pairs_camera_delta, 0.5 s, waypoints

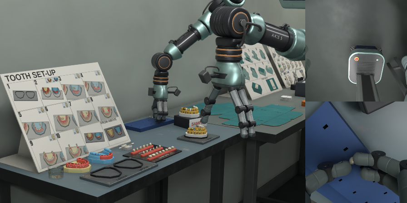R 22 78 1997, -6 99 15, 30 16 -94, 6, tips 0 -15 129, 12 4 130, -12 12 130. L 169 52 1180, -2 98 19, -56 -17 81, 126, tips 0 75 145, 12 -74 147, -12 -74 147. Base. Camera 1293, 2 -98 -19

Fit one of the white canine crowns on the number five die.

R: position x=+0 y=-6 z=+0 grip=+3 thumb thumb_x=+0 thumb_y=+0 thumb_z=+0 index index_x=+0 index_y=+8 index_z=+0 middle middle_x=+0 middle_y=-1 middle_z=+0 | L: rotation rx=+0.0 ry=+0.0 rz=+0.1 | base forward=+0 left=+0 turn_left=+0.0
